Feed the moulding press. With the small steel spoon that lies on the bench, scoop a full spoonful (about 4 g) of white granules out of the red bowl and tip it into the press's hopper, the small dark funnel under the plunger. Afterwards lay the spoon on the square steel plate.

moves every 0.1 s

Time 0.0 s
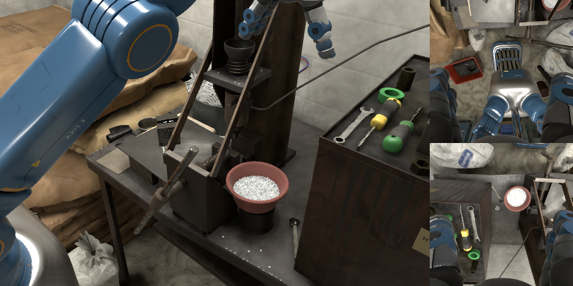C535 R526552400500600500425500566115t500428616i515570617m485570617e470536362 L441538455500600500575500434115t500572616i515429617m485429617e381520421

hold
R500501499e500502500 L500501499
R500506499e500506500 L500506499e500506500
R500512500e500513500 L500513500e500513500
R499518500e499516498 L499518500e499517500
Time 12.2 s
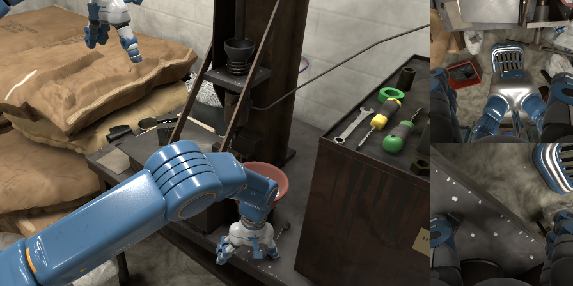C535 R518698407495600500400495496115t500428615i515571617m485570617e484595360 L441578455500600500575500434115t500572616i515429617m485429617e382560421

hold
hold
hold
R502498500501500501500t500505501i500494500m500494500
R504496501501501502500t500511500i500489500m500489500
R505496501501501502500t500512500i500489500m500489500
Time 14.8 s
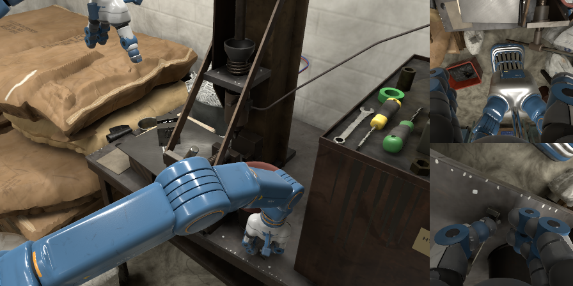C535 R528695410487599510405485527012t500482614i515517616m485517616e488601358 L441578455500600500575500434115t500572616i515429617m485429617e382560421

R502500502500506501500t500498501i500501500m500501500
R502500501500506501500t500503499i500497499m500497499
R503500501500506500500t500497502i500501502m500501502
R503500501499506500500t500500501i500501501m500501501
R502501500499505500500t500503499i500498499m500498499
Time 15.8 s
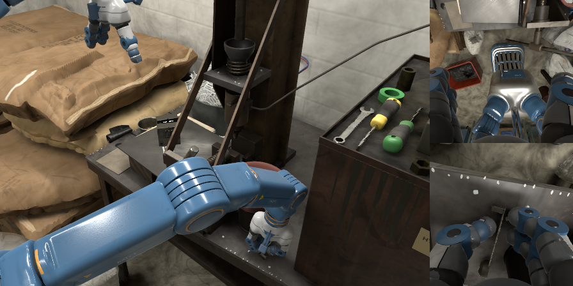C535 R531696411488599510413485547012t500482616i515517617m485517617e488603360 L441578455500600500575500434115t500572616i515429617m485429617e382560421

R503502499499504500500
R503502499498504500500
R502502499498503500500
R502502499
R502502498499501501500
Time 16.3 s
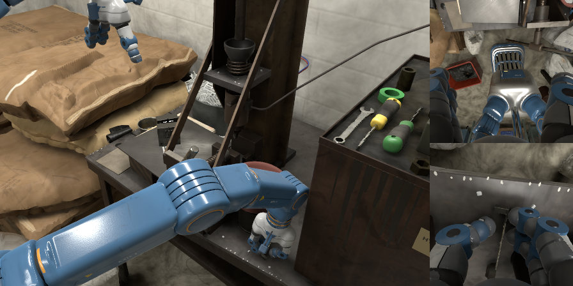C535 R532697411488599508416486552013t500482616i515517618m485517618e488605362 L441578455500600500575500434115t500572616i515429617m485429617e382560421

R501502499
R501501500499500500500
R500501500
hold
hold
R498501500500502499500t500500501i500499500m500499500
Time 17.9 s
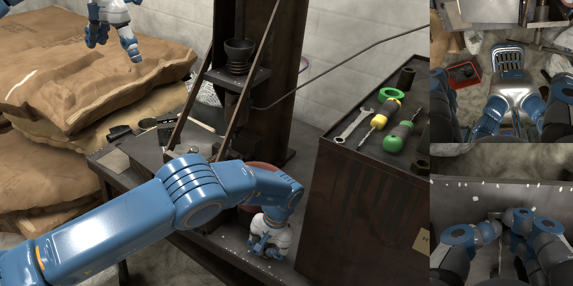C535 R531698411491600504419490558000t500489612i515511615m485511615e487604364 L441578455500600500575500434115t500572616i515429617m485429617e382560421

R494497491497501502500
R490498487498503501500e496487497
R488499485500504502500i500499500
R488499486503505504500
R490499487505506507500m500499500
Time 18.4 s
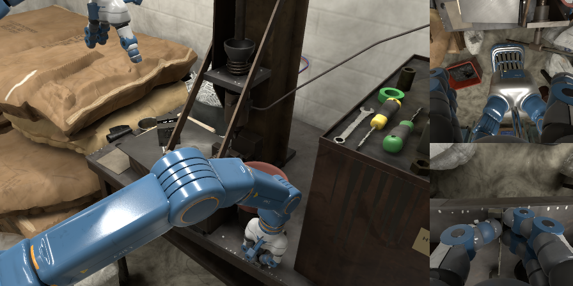C535 R526698404487599504423487563000t500489613i515511615m485511615e486599360 L441578455500600500575500434115t500572616i515429617m485429617e382560421

R491500488507507509500t500501500
R490500489509507511500
R491500489511507512500
R492500490513506512500
R493500491513506512500
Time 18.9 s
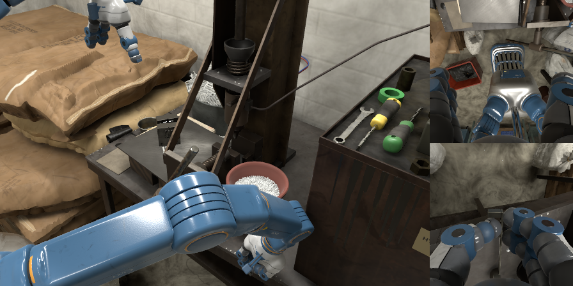C535 R521698398469592525437461567000t500489613i515511615m485511616e491600346 L441578455500600500575500434115t500572616i515429617m485429617e382560421

R494501493514505511500t500501500i500499500
R495502494515504510500t500500501m500499500
R497503495515504510500
R498503496516503509500i500499500
R499504497517502508500
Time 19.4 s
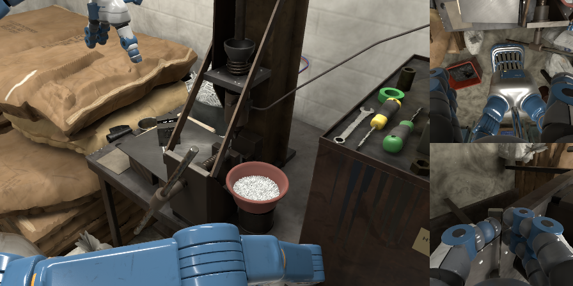C535 R519699395456574552452432556001t500488614i515511616m485511616e495610331 L441578455500600500575500434115t500572616i515429617m485429617e382560421

R500504498517501507500i500500501
R500505499517500507500t500499500i500501500m500500501
R500505499517499507500i500501501m500501501
R500505499517498507500
R500505499516497507500t500499501m500501500
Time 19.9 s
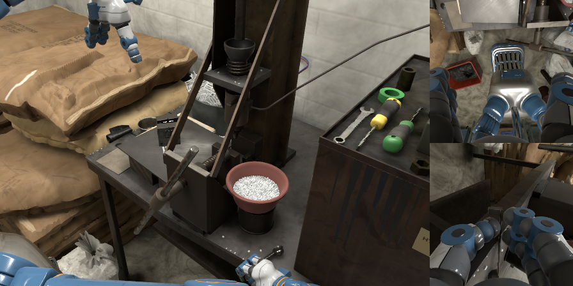C535 R519702394447547571462412530002t500487614i515512617m485512617e497628323 L441578455500600500575500434115t500572616i515429617m485429617e382560421

R500505500516497508500t500498501i500502500m500502500
R500504500515497508500
R500502499509498505500i500501500
R499500500m500501501
hold
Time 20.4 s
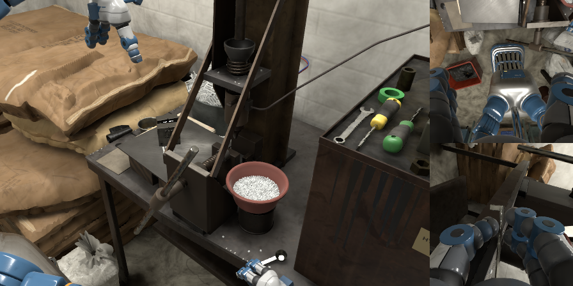C535 R519704394440526576471405510005t500485615i515513617m485513617e496643325 L441578455500600500575500434115t500572616i515429617m485429617e382560421

hold
R500500500502501501500t500498500i500502500m500501500
R500500500504503502500t500495500i500505500m500505499
R500500499505504502500
R499500500507506503500m500504500
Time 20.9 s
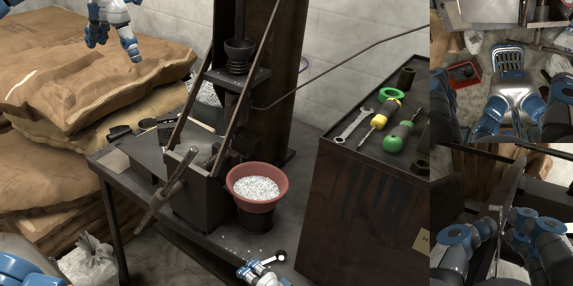C535 R519704394443521579473404506011t500482615i515516617m485516617e496645323 L441578455500600500575500434115t500572616i515429617m485429617e382560421

R499500500510508504500
R498500500512508505500
R497500501512509506500
R497501502512510505500
R497501502512509505500
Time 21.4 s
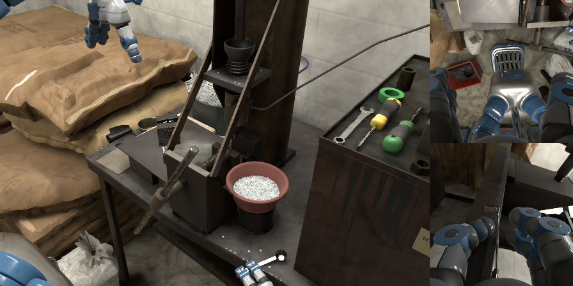C535 R518704395456498590482402489015t500480615i515518617m485518617e492654316 L441578455500600500575500434115t500572616i515429617m485429617e382560421

R497501501512508505500
R498501501510508505500
R498500501508506504500
R498500501506504502500
R499500501504503501500
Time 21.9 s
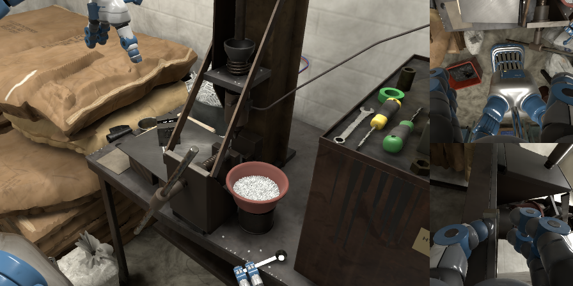C535 R517705396468479592486404474015t500480615i515518617m485518617e488662313 L441578455500600500575500434115t500572616i515429617m485429617e382560421

R500500500502502501500
hold
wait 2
Rt500504500i500495500m500495500
hold
Rt500504500
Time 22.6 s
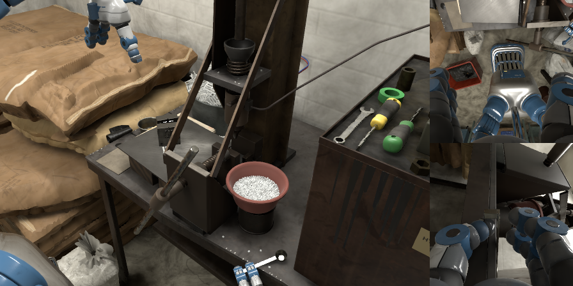C535 R517705396470477593487405472011t500482616i515516618m485516618e488663313 L441578455500600500575500434115t500572616i515429617m485429617e382560421

Rt500504501i500494503m500494503
Rt500504500i500494502m500494502
Rt500505500i500492500m500493500
Rt500506500m500492498
Rt500505500
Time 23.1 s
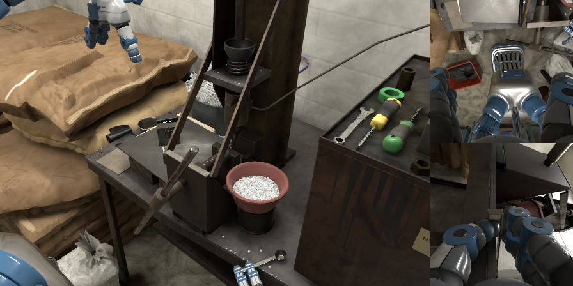C535 R517705396470477593487405472000t500487616i515510620m485510620e488663313 L441578455500600500575500434115t500572616i515429617m485429617e382560421

Rt500503498i500497499m500498499
Rt500509493i500491495m500492495
Rt500514488i500485491m500486492
Rt500515488i500485490m500486491
Ri500485491m500486492
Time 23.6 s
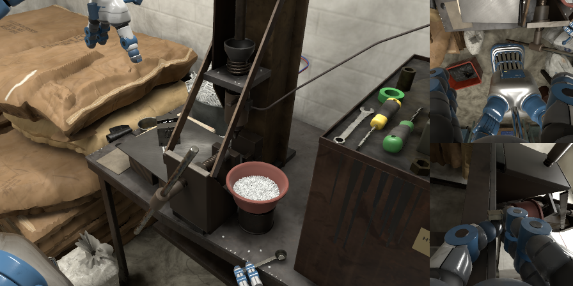C535 R517705396470477593487405472000t500490615i515508619m485508619e488663313 L441578455500600500575500434115t500572616i515429617m485429617e382560421

R499496499i500485492m500485492
R498491498
R498486498
R498481497499499501500
R496474496499498503500
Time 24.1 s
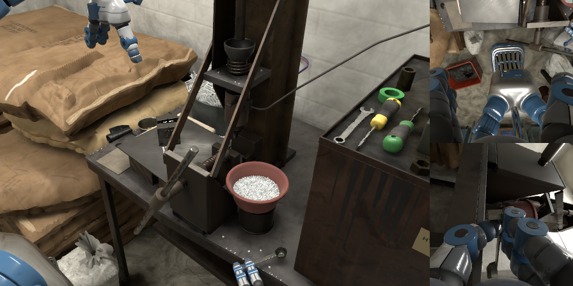C535 R516699395470478593488405473000t500489615i515508620m485507619e489658308 L441578455500600500575500434115t500572616i515429617m485429617e382560421

R495467496498497504500
R495462496498496505500
R495459497497496506500
R495457501497496507500
R495457504496495508500
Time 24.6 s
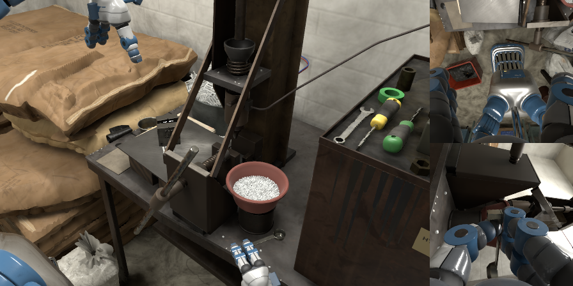C535 R513678394466479592500403477000t500489615i515508619m485507619e491640301 L441578455500600500575500434115t500572616i515429617m485429617e382560421

R495458506496495509500
R496459509495495509500
R496460511495494511500
R496462514494493512500
R497467516493493512500
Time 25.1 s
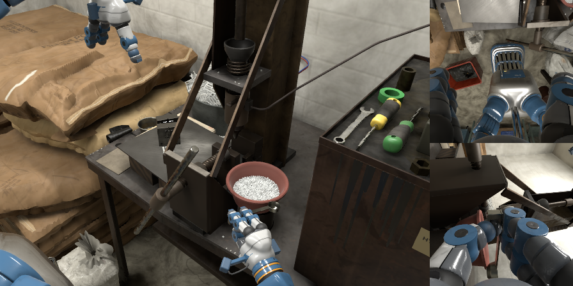C535 R511656399460481590521403488000t500489615i515508619m485507619e492622302 L441578455500600500575500434115t500572616i515429617m485429617e382560421

R497472517492494513500
R497478518492494514500
R498483519491495513500
R498488519491495513500
R498490518491495513500
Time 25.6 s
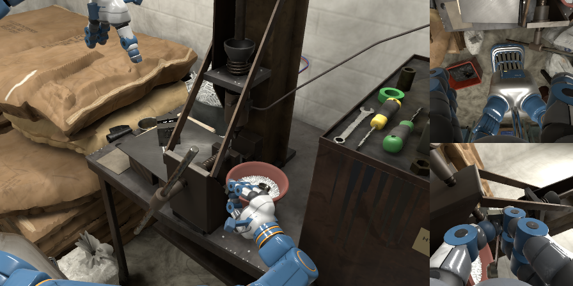C535 R510644410455484588546411508000t500489615i515508619m485507619e493612311 L441578455500600500575500434115t500572616i515429617m485429617e382560421

R498493518491495513500
R498498519490496513500
R498505519490497512500
R497511516492498511500
R497515513494499509500
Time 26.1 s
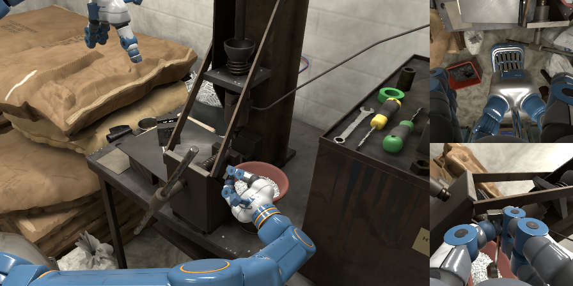C535 R509645420452488587564428526000t500489615i515508619m485507619e494612320 L441578455500600500575500434115t500572616i515429617m485429617e382560421

R498514509495499506500
R498510505497500503500
R499504502
hold
hold
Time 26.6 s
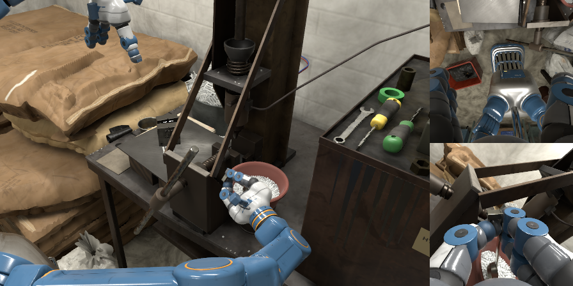C535 R508650423452489587568433529000t500489615i515508619m485507619e495614323 L441578455500600500575500434115t500572616i515429617m485429617e382560421

hold
hold
hold
hold
hold
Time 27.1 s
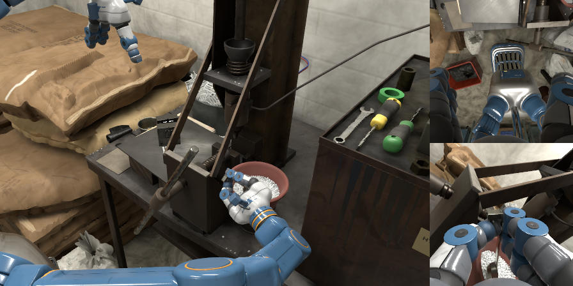C535 R508650423452489587568433529000t500489615i515508619m485507619e495614323 L441578455500600500575500434115t500572616i515429617m485429617e382560421

hold
hold
hold
hold
hold
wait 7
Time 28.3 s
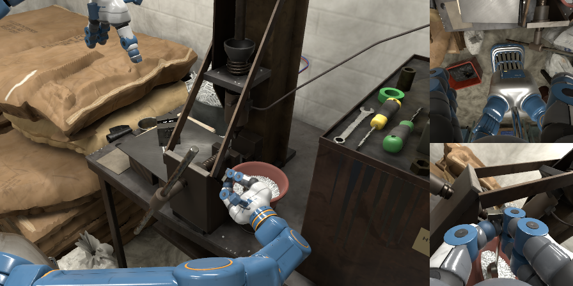C535 R508650423452489587568433529000t500489615i515508619m485507619e495614323 L441578455500600500575500434115t500572616i515429617m485429617e382560421

hold
hold
hold
hold
hold
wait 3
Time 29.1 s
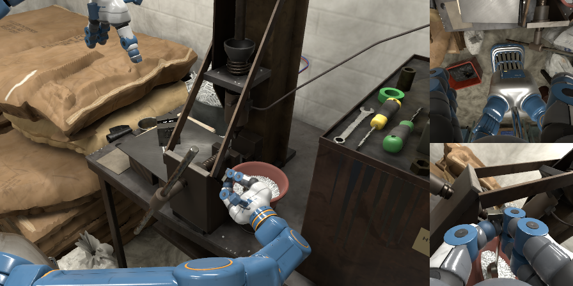C535 R508650423452489587568433529000t500489615i515508619m485507619e495614323 L441578455500600500575500434115t500572616i515429617m485429617e382560421

hold
hold
hold
hold
hold
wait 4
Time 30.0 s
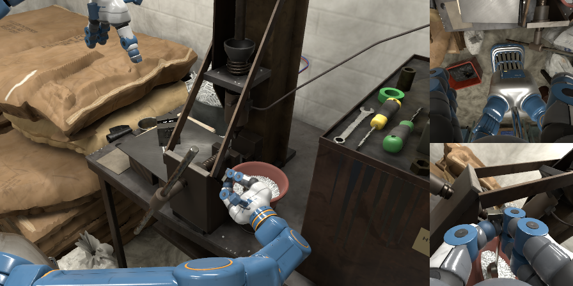C535 R508650423452489587568433529000t500489615i515508619m485507619e495614323 L441578455500600500575500434115t500572616i515429617m485429617e382560421

hold
hold
hold
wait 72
R499504499i500487493
R498508498501501501500
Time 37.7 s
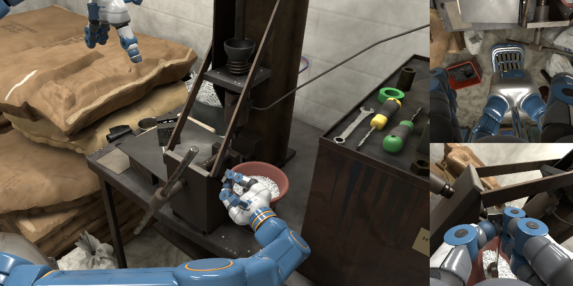C535 R508651422452489587568433529000t500489615i515507619m485507619e495614323 L441578455500600500575500434115t500572616i515429617m485429617e382560421

R499510498502501501500
R499510499502501501500
R500509500500501502500
R501507501
R502506501499500501500m500485491
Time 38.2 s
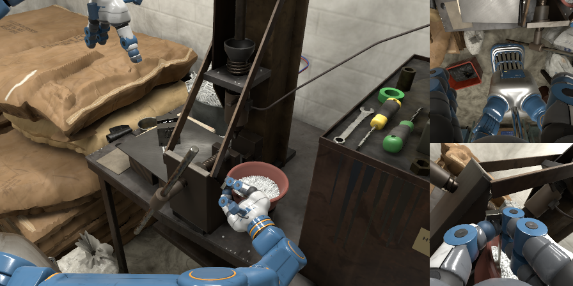C535 R508656422454486588570434527000t500489615i516506619m485508619e496619322 L441578455500600500575500434115t500572616i515429617m485429617e382560421

R502505501
R501505501501500498500
R501506501503500496500
R502506501505500495500i499490494
R502505501506500494500
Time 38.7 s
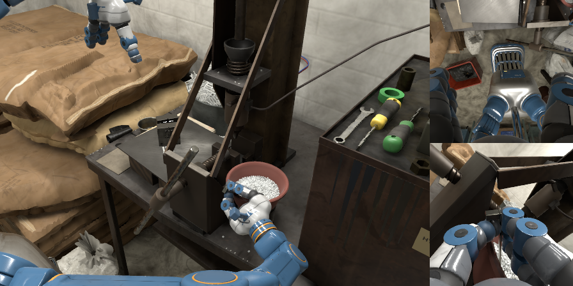C535 R509659423453485587566429523000t500489615i516506619m485508620e497623324 L441578455500600500575500434115t500572616i515429617m485429617e382560421

R501506501506500493500
R501505501506500492500
R501504501507500492500
R500503500507500492500
R499503500507500492500
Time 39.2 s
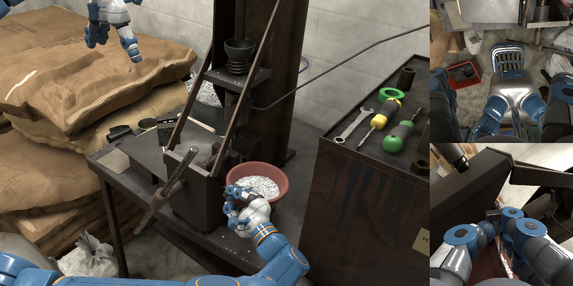C535 R509661423450481585554417514000t500489615i515506619m485508620e497629326 L441578455500600500575500434115t500572616i515429617m485429617e382560421

R499502499507501492500
R498501498507500492500
R498501498507500492500
R498501499507500492500
R498501499507500492500
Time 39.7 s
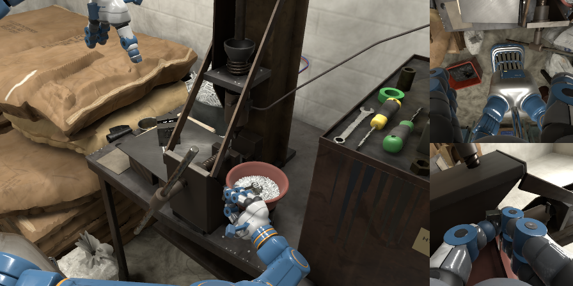C535 R508663423447478582541409502000t500489615i515506619m485508620e497633326 L441578455500600500575500434115t500572616i515429617m485429617e382560421

R498501498508500492500
R498501498508500491500
R498501499507500492500i500491495m500484490
R498501499507500492500
R498500498507500492500e500500504
